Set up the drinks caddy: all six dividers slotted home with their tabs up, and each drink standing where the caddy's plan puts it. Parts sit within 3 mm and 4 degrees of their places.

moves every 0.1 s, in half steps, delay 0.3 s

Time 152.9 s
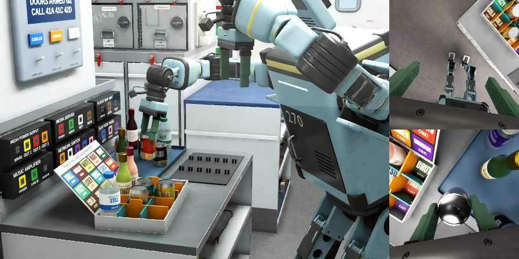C514 R458622695479597485444501583051e514571765 L522554578499600501467499594110e566536525

R524482411e453492441
R521486421e460490445
R516498445
R507510472
R503510490
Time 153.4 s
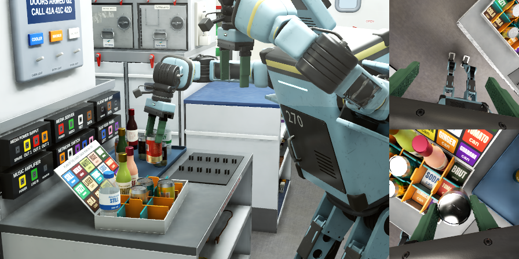C514 R465617669479597485443501582051e502570750 L522554578499600501467499594110e566536525

R501502498
hold
hold
R498516499
R496534500
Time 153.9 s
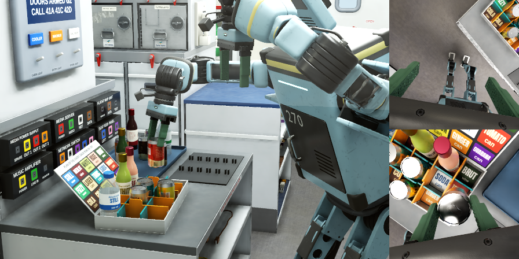C514 R466618666479597485443501582051e500571747 L522554578499600501467499594110e566536525

R497548501502500501500
R500554500
R500556500
R500556500
R500550500
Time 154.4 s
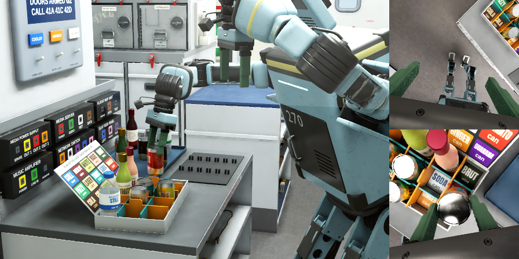C514 R465628666479597485443500582051e500575747 L522554578499600501467499594110e566536525

R500540500
R500526500
R502518501
hold
hold
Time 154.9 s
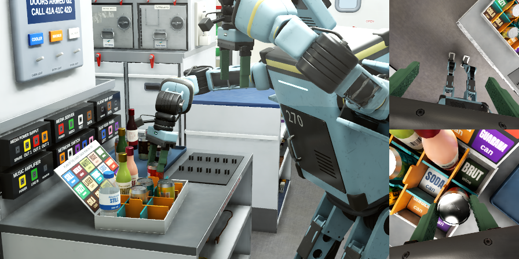C514 R465641666479597485443500582051e501580747 L522554578499600501467499594110e566536525

R500502500500500500511
hold
hold
hold
R500498500
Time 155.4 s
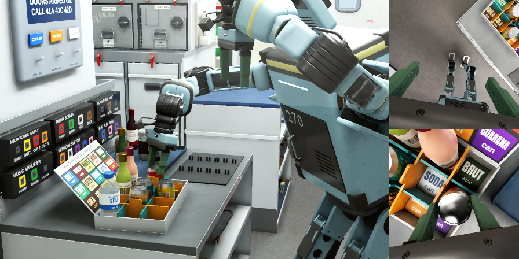C514 R465642666478597485443500582062e501581747 L522554578499600501467499594110e566536525

R500486500
R501472503e498482504
R501458516500504500500e505474516
R500450536500508500500
R498462566500514500500
R499484593501520498506
